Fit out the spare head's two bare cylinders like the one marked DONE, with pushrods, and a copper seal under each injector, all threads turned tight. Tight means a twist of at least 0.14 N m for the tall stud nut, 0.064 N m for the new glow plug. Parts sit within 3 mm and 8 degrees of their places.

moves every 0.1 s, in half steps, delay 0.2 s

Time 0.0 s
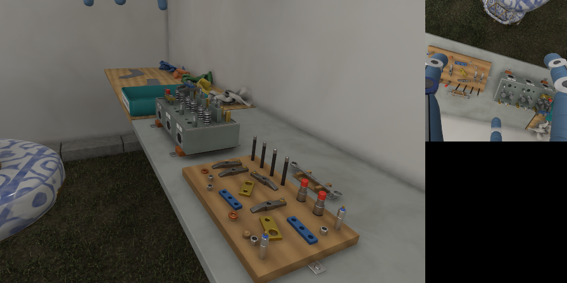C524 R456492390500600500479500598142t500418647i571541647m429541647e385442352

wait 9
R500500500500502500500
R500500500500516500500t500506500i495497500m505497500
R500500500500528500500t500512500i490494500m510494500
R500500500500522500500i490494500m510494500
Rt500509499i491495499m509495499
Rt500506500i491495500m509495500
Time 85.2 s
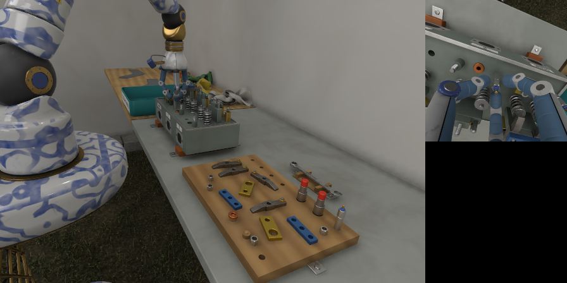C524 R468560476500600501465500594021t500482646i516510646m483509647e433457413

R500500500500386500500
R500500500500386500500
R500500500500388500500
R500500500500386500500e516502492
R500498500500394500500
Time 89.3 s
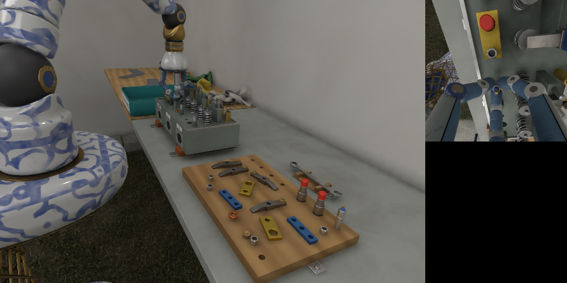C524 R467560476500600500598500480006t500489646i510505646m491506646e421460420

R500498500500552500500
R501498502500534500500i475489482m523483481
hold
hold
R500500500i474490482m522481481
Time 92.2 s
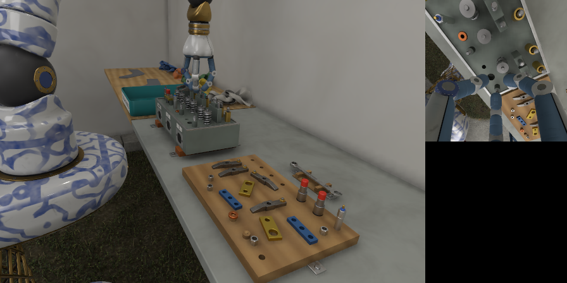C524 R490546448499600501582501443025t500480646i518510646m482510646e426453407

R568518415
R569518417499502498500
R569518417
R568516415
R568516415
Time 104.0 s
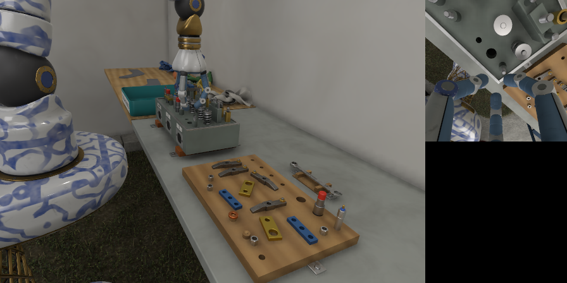C524 R485555430501600499568499427027t500478647i518510646m481510647e424448398

R535522403499516498500e521502496
R535522403499516498500
R535520403500516500500
R535520403500516500500
R535522403497516499500
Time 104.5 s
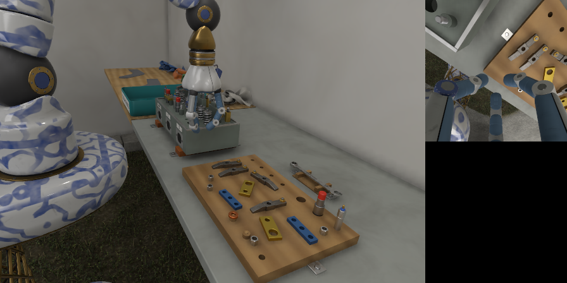C524 R494560405501600499556499417027t500478647i518510646m481510647e430448395

R535522403499516498500
R537522402500516500500
R537522402500514500500
R536522405500514500500
R533528408499516498500
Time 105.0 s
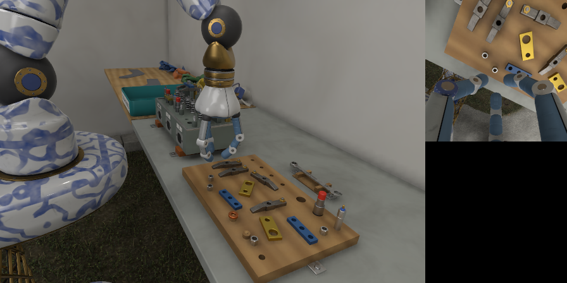C524 R504566378500600500544500410027t500478647i518510646m481510647e443451393

R530536415499514498500
R520540440499510498500
R511538465
R504522487
R501508497500500500500
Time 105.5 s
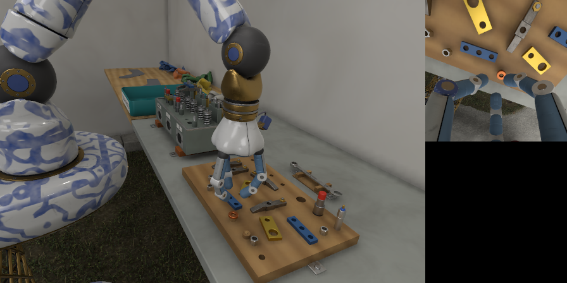C524 R512575356500600501532501405027t500478647i518510646m481510647e459459388

hold
hold
R500512500
R502524499500502500500
R502524499
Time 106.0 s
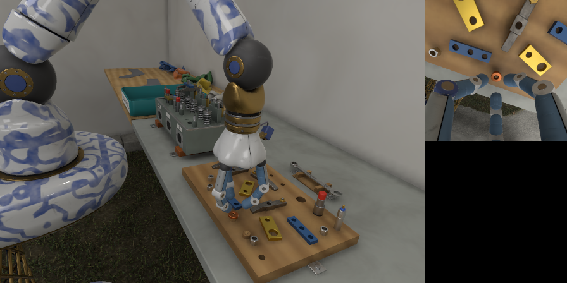C524 R512578355500600500532500405027t500478647i518510646m481510647e462461388

R500518500
R498510501
R500506500
hold
hold
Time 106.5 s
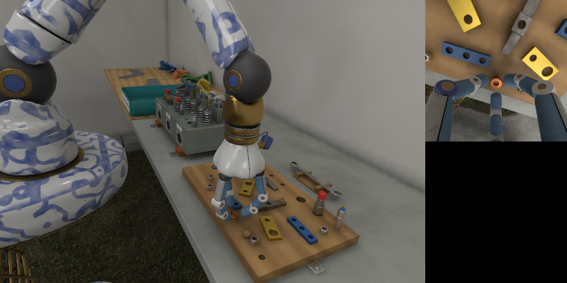C524 R512583354500600500531500405027t500478647i518510646m481510647e465463387

hold
Rt500505500i496498500m505497500
hold
Rt500505500i496498500
Rt500505500i496498500m505497500
Rt500505500i496498500m505497500
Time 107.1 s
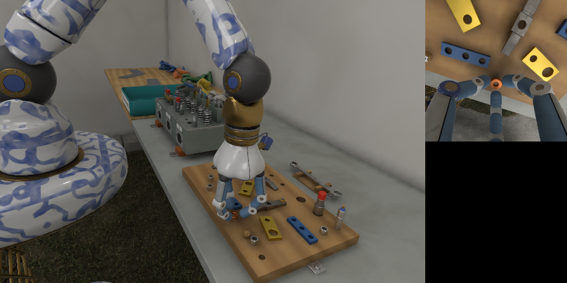C524 R512583354500600500531500405019t500482647i515509647m485508647e465463387

Rt500505500i496497500m505497500
Rt500505500i496497500m505497500
Rt500505500i496497500m501500499
Rt500505500i495497500
Rt500505500i495497500
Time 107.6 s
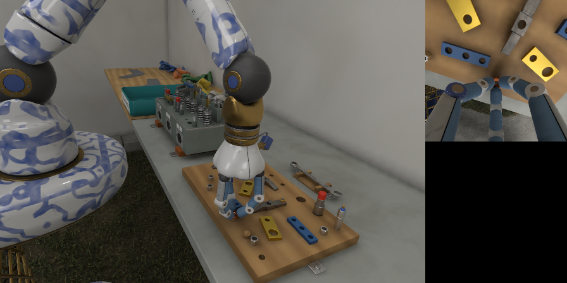C524 R512583354500600500531500405007t500489647i511506647m490506648e465463387

Rt500502499i497499499m502499499
R500504500498500501500t500504497i494496496m507496497
hold
hold
hold
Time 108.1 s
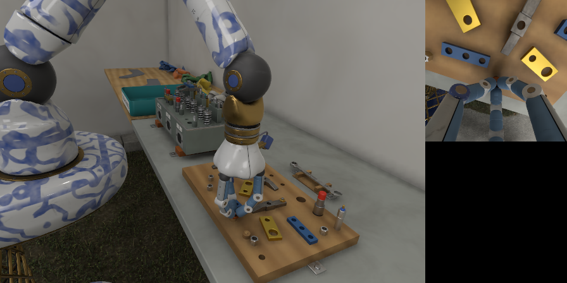C524 R513583355500600500531500405004t500491647i509505647m491506647e465463388

R497478504
R495452512e466478513
R487436536500504500500i494497497m506497497e447468523
R480436562500508500500e433464528
R475448583500510500500m506496497
R471462592500510500500
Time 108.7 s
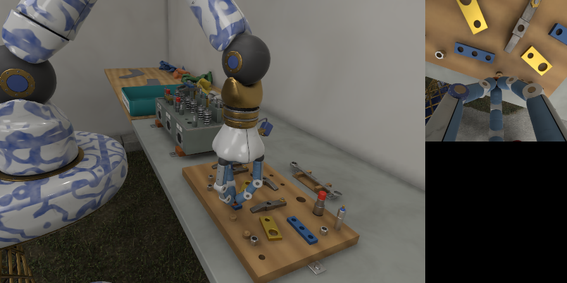C524 R511575358500600500530500405004t500491647i509505647m491505647e458459390

R468472595501510502500
R468474598501510502500
R468474598501510502500
R469474597500510500500m506497497
R469474597500510500500
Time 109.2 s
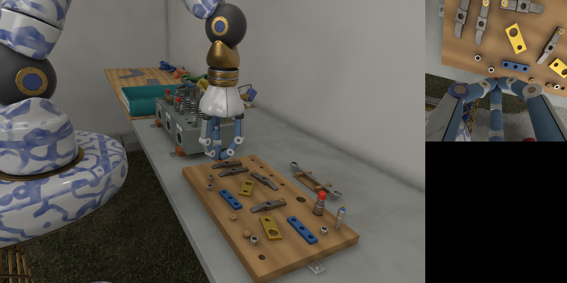C524 R504564382500600500521500402004t500491647i509505647m491505647e441452396

R469474597501510502500
R469474597501512502500m506496497
R469474597501512502500i494497496e462500518
R469474597502510499500i495497497e465504520
R469476597502510499500i494497497
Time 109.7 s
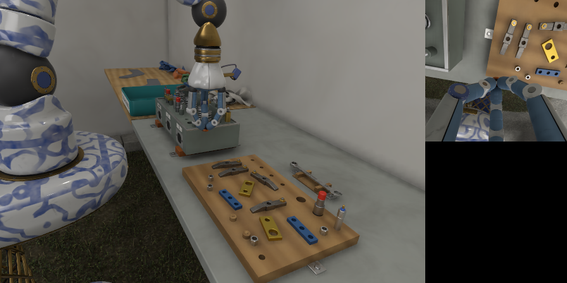C524 R495557408500600499512499401004t500491647i509505647m491505647e428449399

R469484597501510502500i494497497
R470498594501510502500m506496496
R475530583500510500500
R480558562502508499500
R490564532503506501500
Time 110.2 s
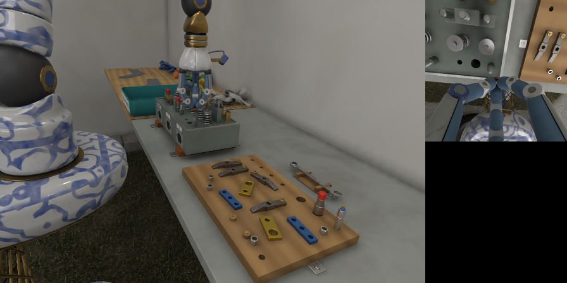C524 R487553433500600499502499400004t500491647i509505647m491505647e420451407

R497552511
R500528500
R500510500m506497497
Rt500504498i495498497m505497497
hold
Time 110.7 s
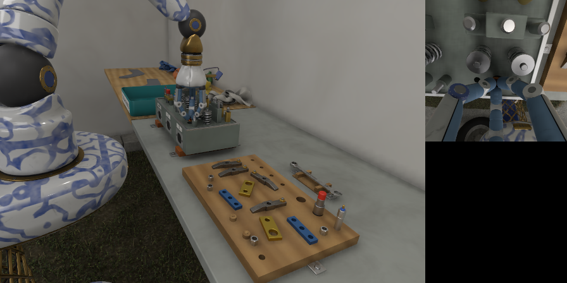C524 R484566442500600500498500400004t500491647i509505647m491505647e422457417

hold
R500502496
R498504492502500499500
R499506494
R499506498
